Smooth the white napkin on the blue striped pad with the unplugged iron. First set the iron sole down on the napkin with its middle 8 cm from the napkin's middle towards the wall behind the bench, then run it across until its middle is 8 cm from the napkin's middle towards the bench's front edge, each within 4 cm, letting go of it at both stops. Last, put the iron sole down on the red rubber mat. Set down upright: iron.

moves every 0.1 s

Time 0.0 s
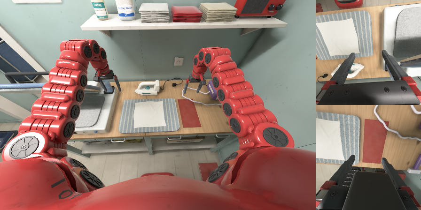C554 R559641377500600500600500504080e567571328 L427629371500600500400500496080e422564321

R500499498 L500499498
L502498501501498499500
R500499498 L506498505503496497500
L513499512506491494500
L520499520509486491497
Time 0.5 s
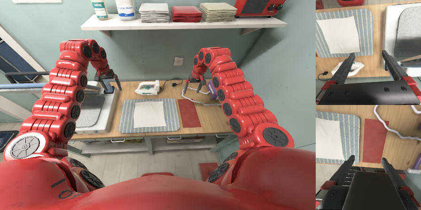C554 R559641377500600500600500504080e567571328 L428629372503600502400503492080e422565321

L526500527511481487500
L531500532513477485500
L534500535515475483500
L535499537516473483500
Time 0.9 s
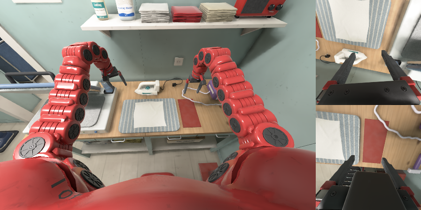C554 R559641377500600500600500504080e567571328 L437629382514598516406518472077e422571322

L536498538517473482500
L535497539517473482496
L535496539518473481500e521540494
L535495540518473482496e536547495
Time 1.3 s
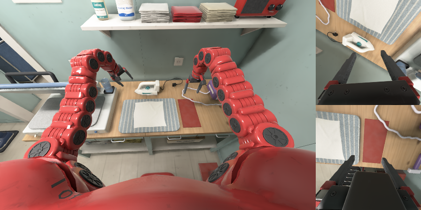C554 R559641377500600500600500504080e567571328 L448629394524589538422541452073e426581320

L534495540518473481500e547554498
L534496539517472481500e557553500
L531498537517472482500e563552500
L530499537516472482497e562548500
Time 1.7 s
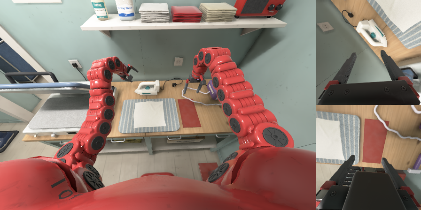C554 R559641377500600500600500504080e567571328 L458628407527575560449564443072e441596320

L529499536517472483500e558542499
L529499536516472483500
L529498534516473484500
L526497532515475485500
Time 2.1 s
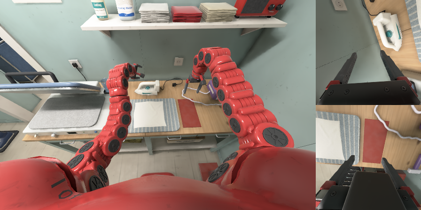C554 R559641377500600500600500504080e567571328 L467627419519560578479580443069e457607320

L522498526513479487500
L518498519511484490500
L511498512508489494500
hold
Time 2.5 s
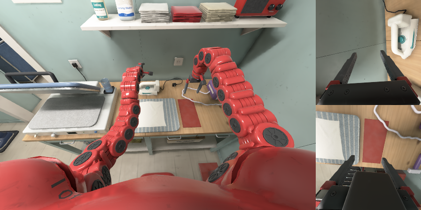C554 R559641377500600500600500504080e567571328 L473627426509549587500587451069e466612320

hold
hold
hold
hold
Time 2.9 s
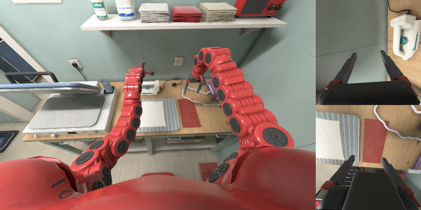C554 R559641377500600500600500504080e567571328 L474627427507547588501588453069e467613320

hold
hold
L499498498
L499497497
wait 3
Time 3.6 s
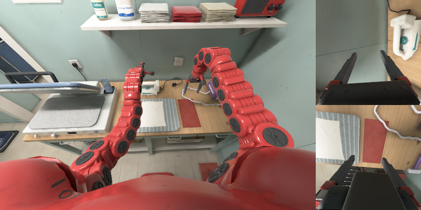C554 R559641377500600500600500504080e567571328 L474626427507547588502588453069e468613319

L499499499
R499502499 L499502499
R499507499e499508502 L499507499e496507502
R499514498e499515502 L499514498e497514502
R499522498e499523502 L499522498e497522502
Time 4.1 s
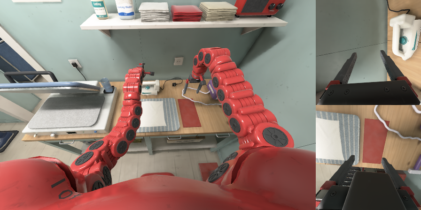C554 R558642377500600500600500504080e567571328 L474627427507547588501588453069e467613319

R500529499e499528502 L500528499e498528502
R500534499e499533502 L500533499e498533502
R500534499e499533502 L500534499e498534502
R499533499e499533502 L500533499e498533502
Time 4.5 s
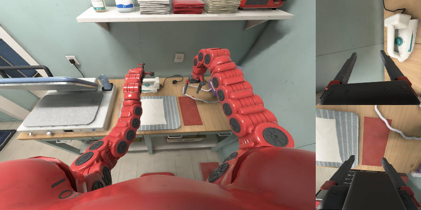C554 R559643377500600499600500504080e567573328 L474628427507547588501588453069e467614319

R499531499e499532502 L499531498e498532502
R499529499e499531502 L499529498e497531502
R499530499e499532502 L499530498e497531502
R499531498e499532502 L500531499e497531502
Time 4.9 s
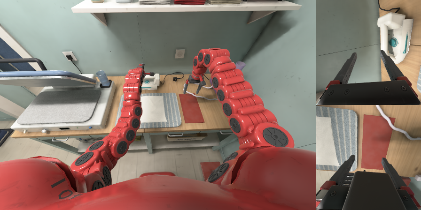C554 R559643377500600500600500504080e567571328 L474628427507547588501588453069e467613319

R500531498e499533502 L500531499e498532502
R500530498e499532502 L499530499e498532502
R500530499e499532502 L499529499e498531502
R499529499e499531502 L499529499e498531502
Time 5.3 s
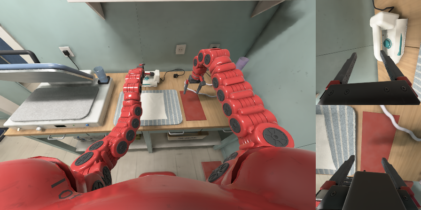C554 R559643377500600500600500504080e567572328 L474628427507547588501588453069e467613319

R499528499e499530502 L500528499e498530502
R499524499e499528502 L500524499e498528503
R500518499e499523502 L500518499e498521503
R500511498
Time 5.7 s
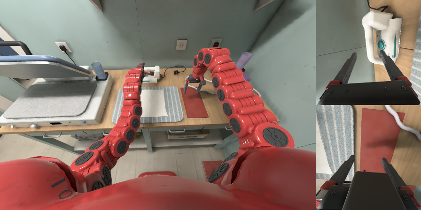C554 R558642377500600500600500504080e567571328 L474627427507547588501588453069e467613319

L499504498
hold
hold
hold
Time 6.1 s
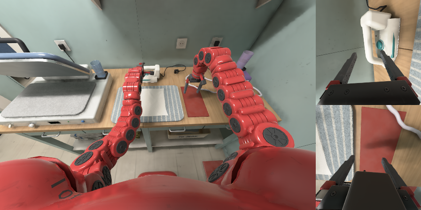C554 R559641377500600500600500504080e567571328 L474626427507547588501588453069e467612320

R499499499
hold
L500499500500500500497
L501501504
L503504510499501500500
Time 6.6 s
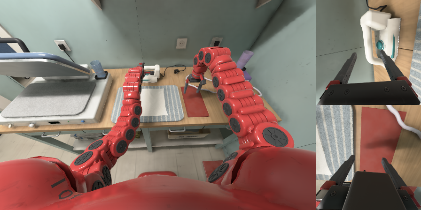C554 R558641377500600500600500504080e567571328 L474626427507547588501588453069e467612320

L506510521498501499500
L508517529497501499500
L507520534497501499492
L504520534498501500490
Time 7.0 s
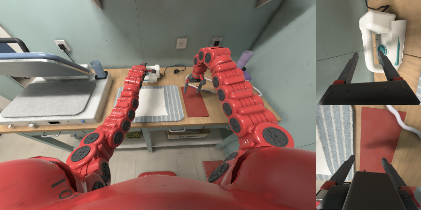C554 R558641377500600500600500504080e567571328 L477630436508549587501587451058e463607327

L501517528
L499511521499500499460
L497505512499500498460
L497500505500500498460
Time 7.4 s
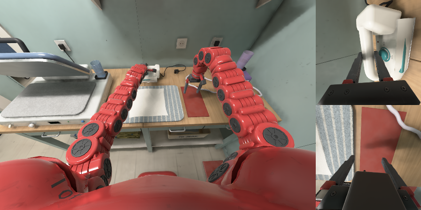C554 R558641377500600500600500504080e567571328 L477635444509550586501587450033e461598335

L498499500500500499490
L498499498500499500490
L498499498500500500490
hold
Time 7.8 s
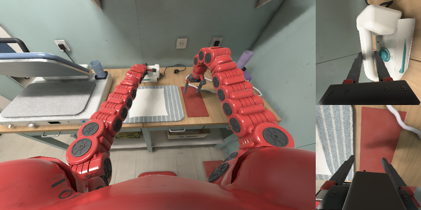C554 R558641377500600500600500504080e567571328 L477635444509550586501587450032e461597336

L499499498
hold
hold
hold
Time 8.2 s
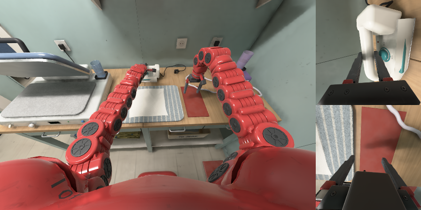C554 R558641377500600500600500504080e567571328 L477635444509550586501587450032e460597336

hold
hold
hold
hold
hold
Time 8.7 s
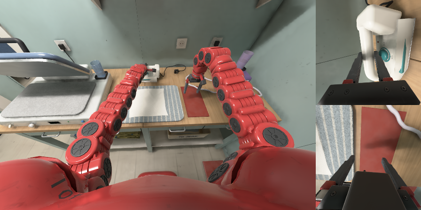C554 R558641377500600500600500504080e567571328 L477635444509550586501587450032e460597336

L499498496
L499495493
L499490488
L499484484e497507489
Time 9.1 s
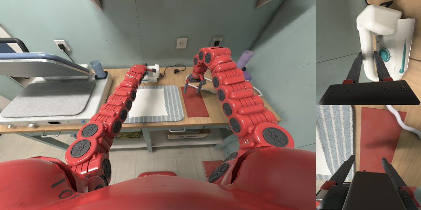C554 R558641377500600499600500504080e567571328 L477635443508550586502586450032e460599334

L500477481
L499470479
L498469478
L498470480
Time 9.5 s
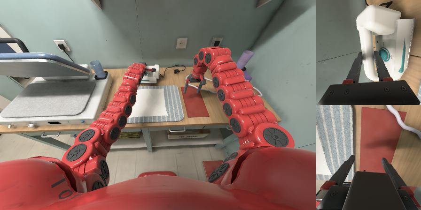C554 R559641377500600499600500504080e567571327 L477630436509553585501585447032e460602329

L498475485
L499481488
hold
L500487496
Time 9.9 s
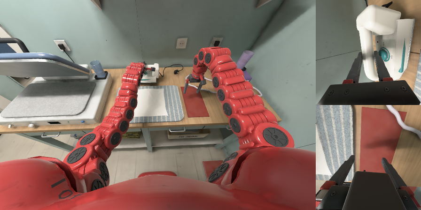C554 R558641377500600499600500504080e567571327 L476626432508551585501586448032e462604325

hold
hold
hold
hold
